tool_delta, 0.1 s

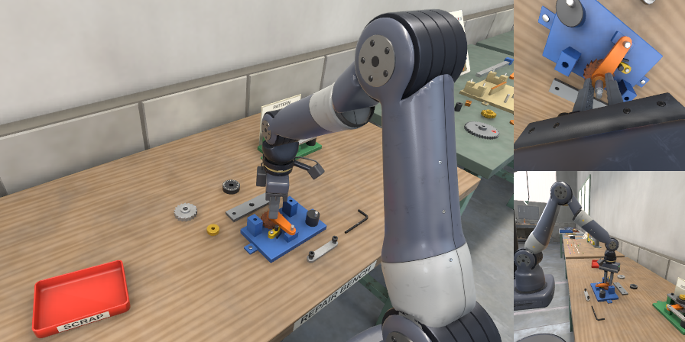R 71 586 643, 0 100 0, -3 0 -100, 22. Base. Camera 641, 3 59 80, 100 -5 0

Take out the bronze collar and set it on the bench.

R500500497500500500478 B500500500
